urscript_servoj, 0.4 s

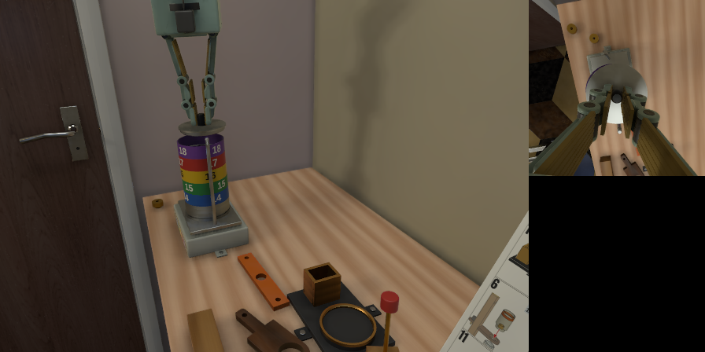R joints -55 45 85 2 45 -19, 549 749 1093, 4 9 -100, 95 -30 1, 16. Torso joints 236. Camera 408 -43 1273, 31 87 -39, 94 -35 -3
servoj([-0.9571, 0.7806, 1.4794, 0.0284, 0.7895, -0.3308])
rq_move(231)
set_torso([0.236])

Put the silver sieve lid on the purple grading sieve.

servoj([-0.9598, 0.7903, 1.4894, 0.0427, 0.7790, -0.3383])
rq_move(238)
